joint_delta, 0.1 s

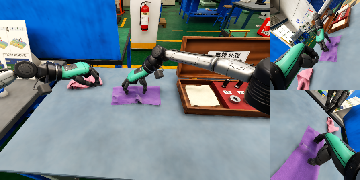R joints 95 15 -102 59 127 -56 -62, 572 38 23, 0 0 -100, -5 100 0, 70, tips 15 4 124, 24 89 125, 7 90 125, -10 40 66, -22 39 60. L joints 44 76 -40 114 105 -34 -32, 517 204 111, 27 -31 -91, -59 70 -41, 0, tips 16 -44 123, 24 -53 125, 5 -51 125, -10 -41 60, -21 -40 55. Torso joints 229. Base. Head 4 36. Camera 149 6 443, 72 6 -70, 7 -100 -1

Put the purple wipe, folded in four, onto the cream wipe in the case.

R490499504495499504492500t500500500i500500500m500500500r500500500l500500500 Lt500498499i500502500m501501499r500500500l500500500 B500500500
